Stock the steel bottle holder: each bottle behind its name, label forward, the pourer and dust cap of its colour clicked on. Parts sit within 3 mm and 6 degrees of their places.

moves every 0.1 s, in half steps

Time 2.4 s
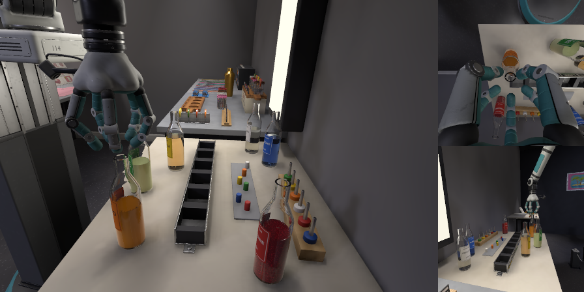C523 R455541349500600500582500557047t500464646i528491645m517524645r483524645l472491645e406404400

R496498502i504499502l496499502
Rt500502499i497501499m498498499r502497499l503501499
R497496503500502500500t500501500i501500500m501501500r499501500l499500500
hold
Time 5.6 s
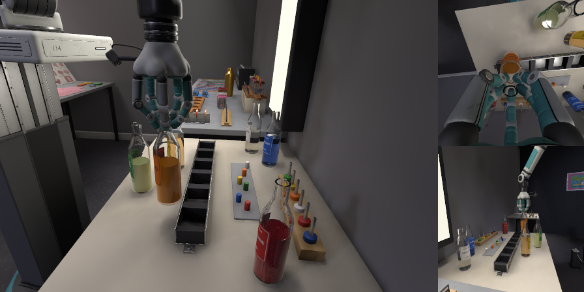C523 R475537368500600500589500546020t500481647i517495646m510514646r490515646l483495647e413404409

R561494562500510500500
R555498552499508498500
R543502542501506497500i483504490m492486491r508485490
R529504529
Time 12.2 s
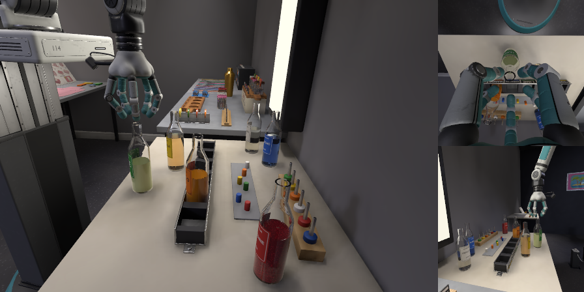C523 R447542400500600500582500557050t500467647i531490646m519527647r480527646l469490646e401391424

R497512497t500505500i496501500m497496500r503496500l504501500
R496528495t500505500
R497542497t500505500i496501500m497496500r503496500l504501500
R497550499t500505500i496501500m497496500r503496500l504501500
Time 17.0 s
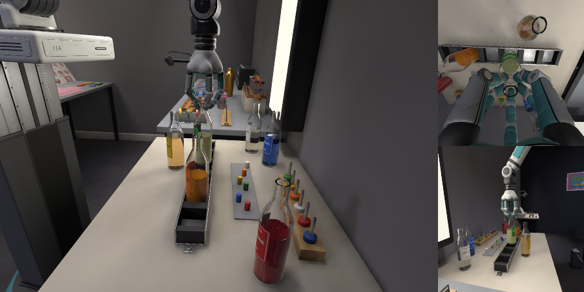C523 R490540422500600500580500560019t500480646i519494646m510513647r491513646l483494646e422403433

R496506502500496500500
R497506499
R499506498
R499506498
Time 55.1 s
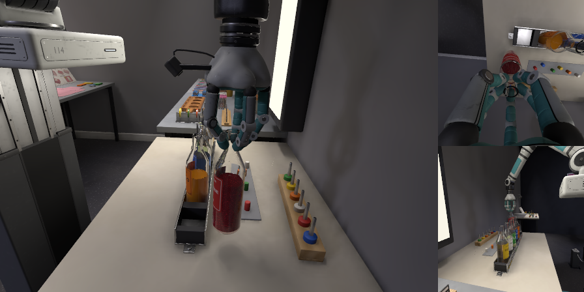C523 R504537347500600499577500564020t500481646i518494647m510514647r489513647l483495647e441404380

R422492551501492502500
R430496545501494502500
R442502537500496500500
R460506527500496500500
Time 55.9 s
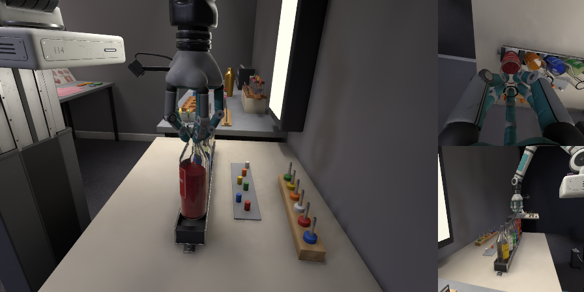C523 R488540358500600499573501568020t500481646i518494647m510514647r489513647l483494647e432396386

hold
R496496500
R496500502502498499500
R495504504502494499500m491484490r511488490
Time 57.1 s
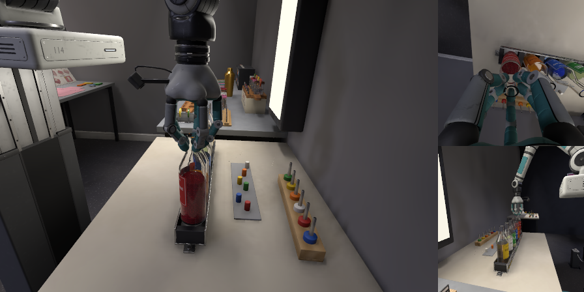C523 R488545359500600500572500570020t500481647i518494647m511514647r490513646l483495646e435399384

R497508499i481505489r510488492l517502491
R497508499
R497506499
R498506501
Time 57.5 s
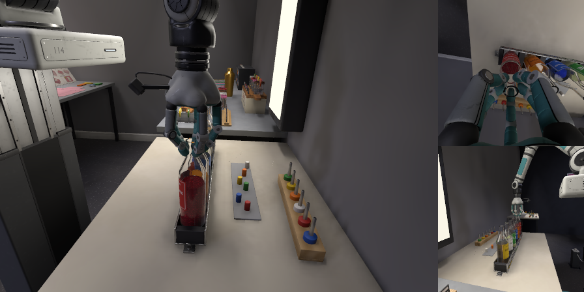C523 R488548358500600500572500570020t500481647i518494647m511514647r490513646l483494647e437400384

R498506501
R499506498
R499508498
R497508499
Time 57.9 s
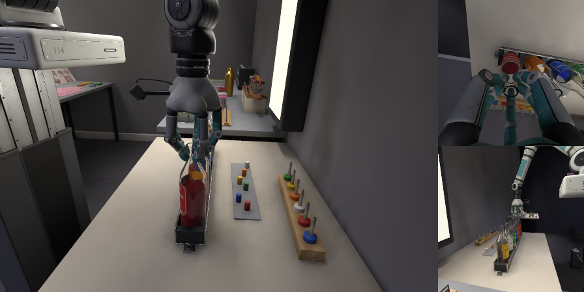C523 R488550358500600500572500570020t500481647i518494647m511514647r490513646l483494647e438401383

R498506501
R498506501
R497506499
R497504499
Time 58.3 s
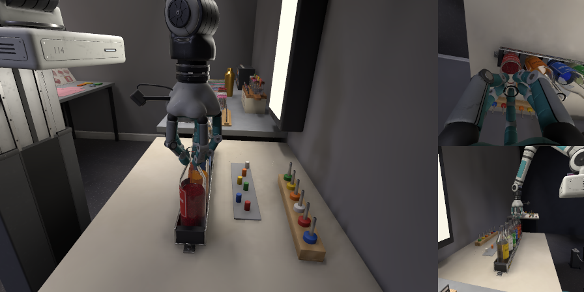C523 R488552358500600500572500570020t500481647i518494647m511514647r490513646l483494647e440403382

hold
R498496501
hold
R497496499
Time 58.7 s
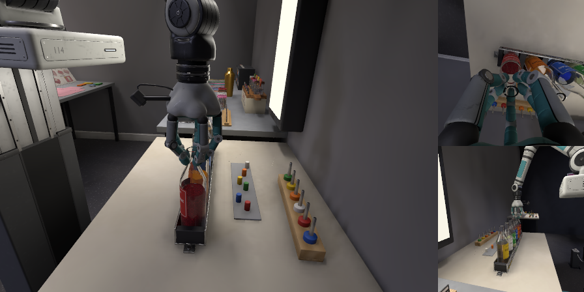C523 R488552358500600500572500570020t500481647i518494647m511514647r490513646l483494647e440403382

hold
hold
hold
Rt500507496i489503494m495491495r505493495l509501495
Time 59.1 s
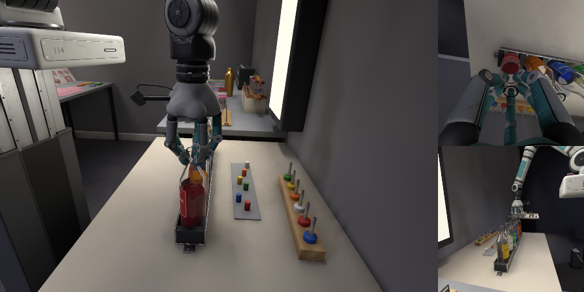C523 R488552358500600500572500570020t500481647i518494647m511514647r490513646l483494647e440403382

R498494501t500501500i499500500m499499500r501499500l501500500
R498492501t500499500i501500500m500501500r500501500l499500500
R498488501m500501500r500501500
R497482499t500500499i500500499m501500499r500501499l500500499
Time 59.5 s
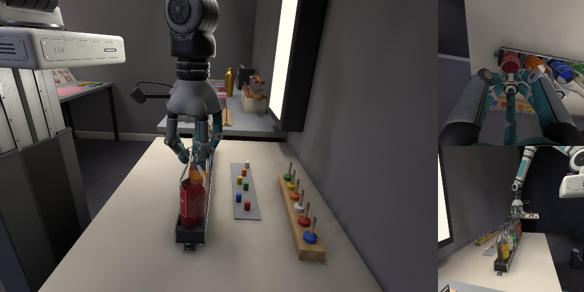C523 R488551358500600500572500570024t500479647i520493648m512516648r489515647l481494647e439402382

R502474499500502500500t500499499i501500499m501500499r500501499l499499499
R523456494500508500500t500496499i504499499m503503499r498503499l496498499
R552446489500512500500t500491500i507498500m505507500r494508500l491497500
R580466483500514500500t500489500i510497499m506510500r493510500l489497500
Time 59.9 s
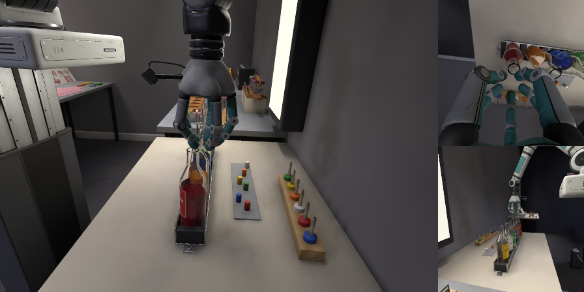C523 R496542357500600500576500565035t500473646i524492647m515519647r486520646l476492646e437400384

R597496477500516500500t500492500i508497500m505508500
R604516477500518500500t500497500
R604524477500518500500i502499500
R599526477500516500500
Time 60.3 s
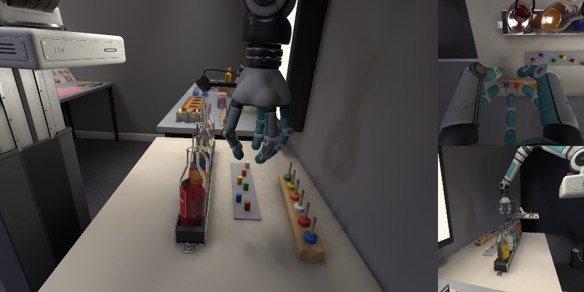C523 R520546352499600500584501554048t500468646i531490646m519525646r482526646l470490646e449412381

R597528477499516498500
R598536479499518498500
R594544479499518498500
R583560480501516497500
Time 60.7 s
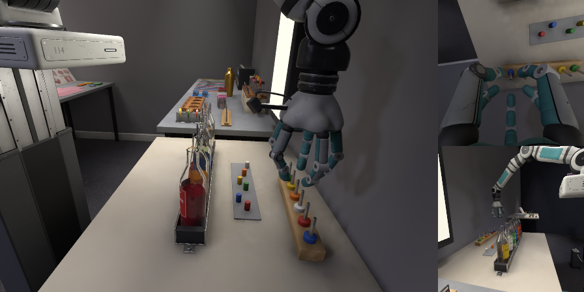C523 R542555347499600500591501542048t500468646i531490646m519526646r482526646l470490646e462432379

R571572483500516496500
R550580488498516496500
R528578494499514498500
R510556498499508498500
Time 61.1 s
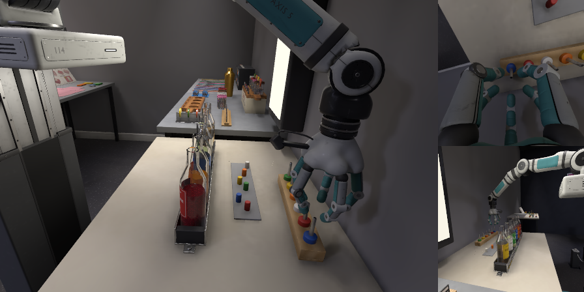C523 R551572345499600500595501532048t500468646i531490646m519526646r482526646l470490646e469457377

R502530499
R497510499
R497500499
hold
hold
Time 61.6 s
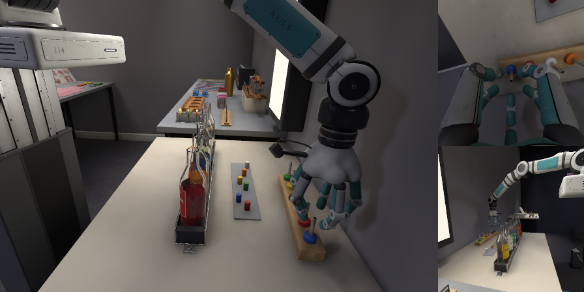C523 R552575345500600500595500532048t500468646i531490646m519526646r482526646l470490646e469460377

R498522501t500501500i499501500m499499500r500499500l501500500
R501546502500502500500t500505500i496502500m497496500r502497500l504501500
R498562501
R498562501t500505500i496501500m497496500r502497500l504501500
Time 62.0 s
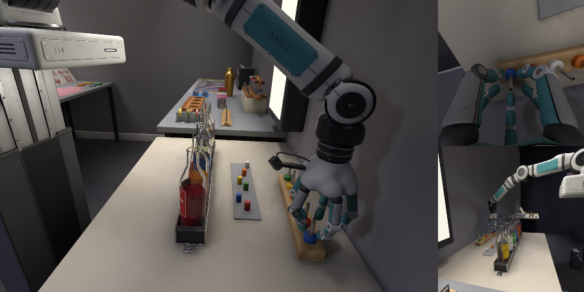C523 R552584345499600500595501531042t500472646i528491646m517523647r483524646l472491646e470469377

R497544499t500505500i496501500m497496500r503497500l504502500
R498520501t500505500i496501500m497496500r502497500l504502500
R498504501t500505500i496501500m497496500r502497500l504502500
Rt500505500i496501500m497496500r502496500l505501500
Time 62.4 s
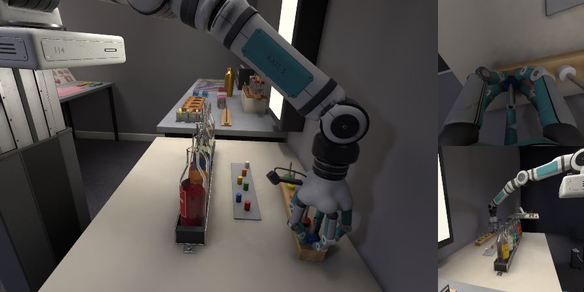C523 R552590345500600500595500531032t500477647i524492646m514519647r485521646l476493647e470476377

R497500499t500505500i496501500m497496500r503496500l505501500
Rt500499500i496502500m497496500l505501500
Ri496502500m498498500r503496500l505502500
Ri499500500m500500499r503496500l505502500
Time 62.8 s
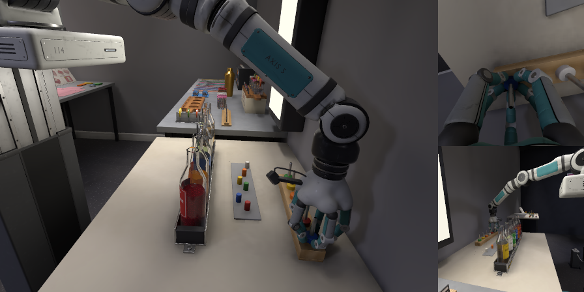C523 R552590345500600500595500531026t500478647i521493647m512516647r488517646l481494647e470476377

Rl501500500
Rr503496500
Rt500503498i495502497m497496498r502497498l505502497
Rt500509496i487504494m492490495r506491494l513505494
Rt500513493i480507489m488485490r510486489l519507489
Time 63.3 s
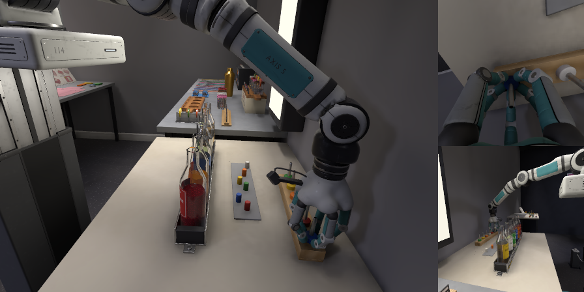C523 R552590345500600500595500531022t500479646i521493647m511515646r490514646l483494647e470476377

Rt500513493i479507488m488484489r511484488l520507488
Rt500512494
Rr511485489
Ri480507489
R496498502
R496490502
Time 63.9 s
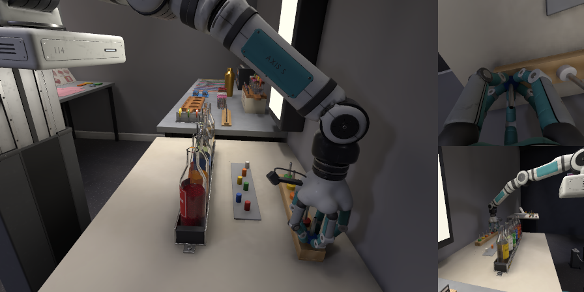C523 R552590345500600500595500531021t500480646i520493646m510515646r491513646l484494646e470476377

R497476499
R496446500
R495418502
R487402510
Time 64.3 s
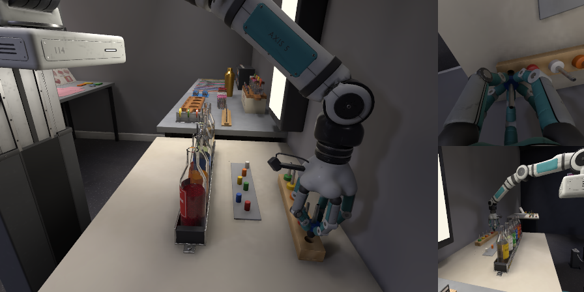C523 R552580345500600500595500531021t500480646i520493646m510515646r491513646l484494646e470464377

R477400517
R465406529
R454416539
R443430548
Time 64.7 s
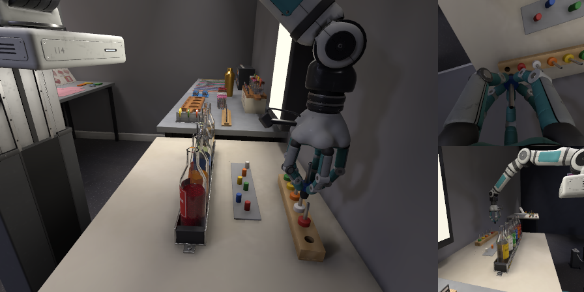C523 R545559352500600499595500531021t500480646i520493646m510515646r491513646l484494646e465438380

R434442557m490483489l520507488
R428456564
R426464565
R424468565
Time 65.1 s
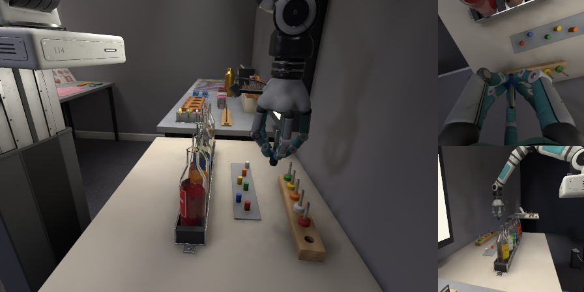C523 R530549365500600499595500531021t500480646i520493646m511515646r491513646l484495646e456418387

R424468565
R424468565
R424468565r510486490
R424468565
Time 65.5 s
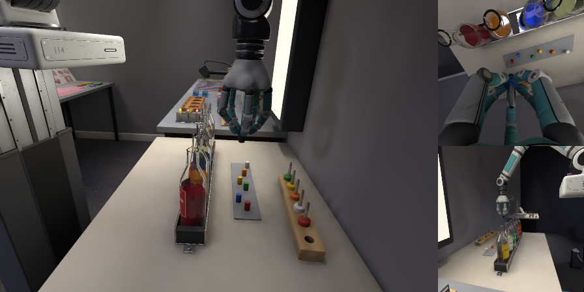C523 R513542380500600499595500531021t500480646i520493646m511515646r491513646l484495646e446404395

R426468565
R426470565
R427474562
R436484553
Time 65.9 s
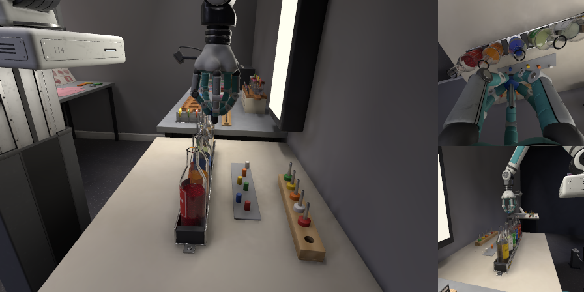C523 R497536395500600499595500531021t500480646i520493646m511515646r491513646l484495646e433394403

R452494540
R471500522
R488504508
R496504500
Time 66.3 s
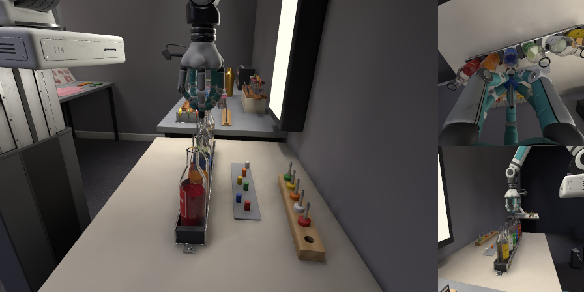C523 R490536401500600499595500531021t500480646i520493646m511515646r491513646l484495646e429391405

R497500497502500499500
R497498497
hold
hold
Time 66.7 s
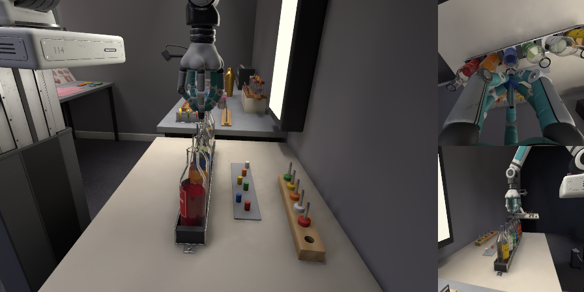C523 R490536401500600500595500531021t500480646i520493646m511515646r491513646l484495646e429391405

R497504499
R497508499i480507488m489483488r509486491
R497510497
R497508497
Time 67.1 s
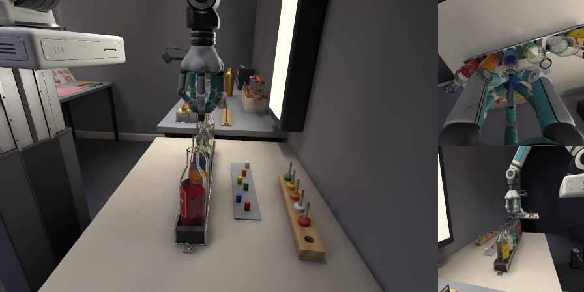C523 R490538401500600500595500531021t500480646i520493646m511515646r491513646l484495646e431392405

R497508497
R497510499
R497510499
R497510499
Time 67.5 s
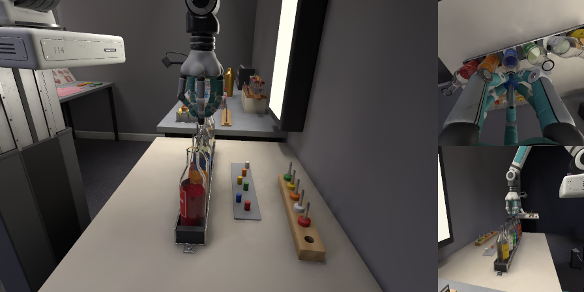C523 R490540401500600500595500531021t500480646i520493646m511515646r490513646l484495646e432393405

R497510499
R499508498
R498508496
R497510497
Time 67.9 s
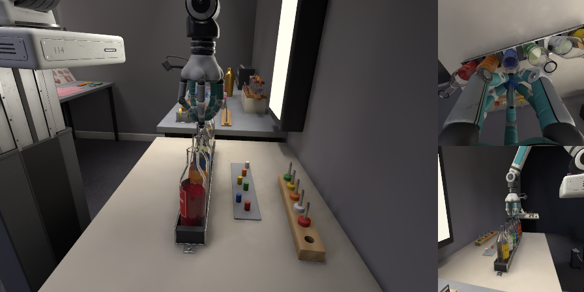C523 R490543400500600500595500531021t500480646i520493646m511515646r490513646l484494646e434394404

R497510499
R497510499
R497510499
R497508499
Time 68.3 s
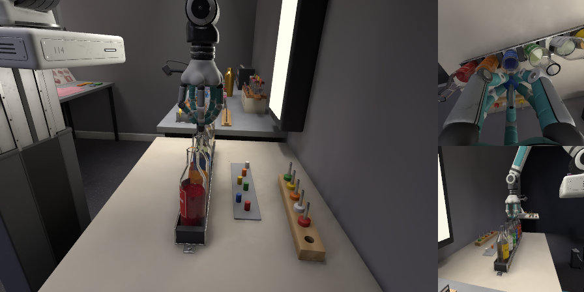C523 R490545400500600500595500531020t500480646i520493646m511515646r490513646l484494646e436396404

R497510499
R497514499
R497518499
R497524499t500512494m489485490r511485489
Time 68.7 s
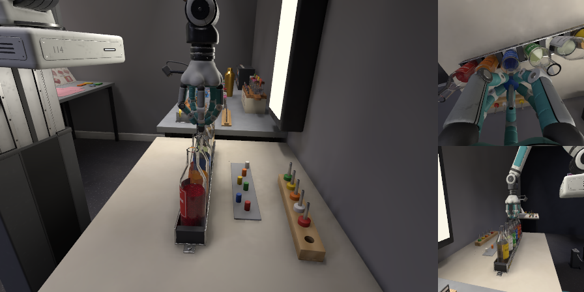C523 R490545400501600500595499531020t500480645i519493646m510515645r490513646l484494646e437396404

R499500498
hold
hold
hold
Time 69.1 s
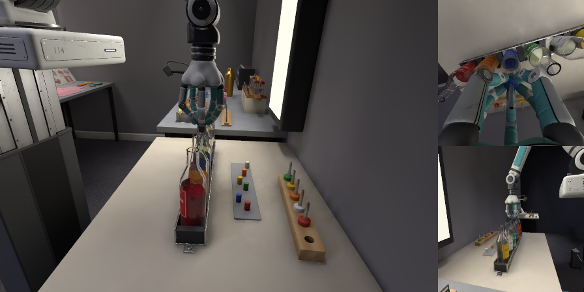C523 R490545400500600500595500531020t500480646i520493646m510515646r491513646l484494646e437396404

hold
R497500499
Rt500510495i484505492m491487492r509488492l516505491
R496498500t500504498i494502497m497495497r503495497l506502497
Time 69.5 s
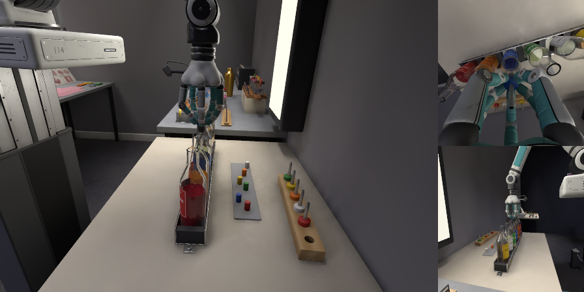C523 R490545401500600500595500531021t500480646i520493646m510515646r490513646l484494646e437396404

R496496500t500499500i501500500m500501500r500501500l499500500
R497494499
R497490499t500499500m500501500r500500499
R497484497i500500499m500500499r500500499l500500499
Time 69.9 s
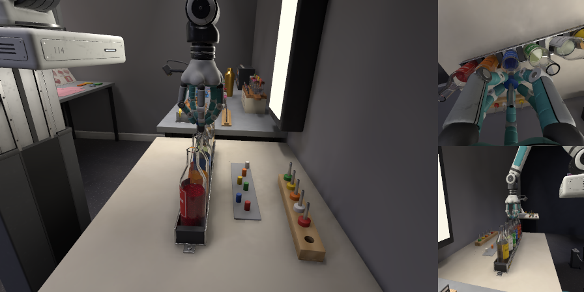C523 R490545401500600500595500531024t500478646i522493647m511517646r490515646l482494647e436395404

R498474496t500498499i502499499m502502499r498502499l498499499
R502448495t500494500i506498500m505506500r495507500l493498499
R509424491t500490501i509497501m507509501r492511501l488496501
R530426475t500492501l490497501
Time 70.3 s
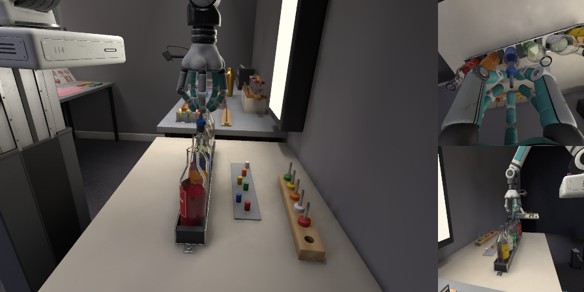C523 R491534400500600500595500531036t500472646i526491646m515521646r486520646l476492646e428391405

R556448459
R573490447501502502500t500499500m502502500l497499500
R578528445
R576548445
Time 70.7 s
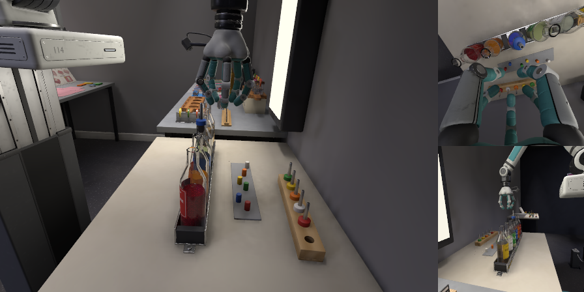C523 R506531390499600501595500530047t500468647i530490647m518526646r482525646l470490647e435395400

R571554448499502498500
R569556449
R569556449
R571558448
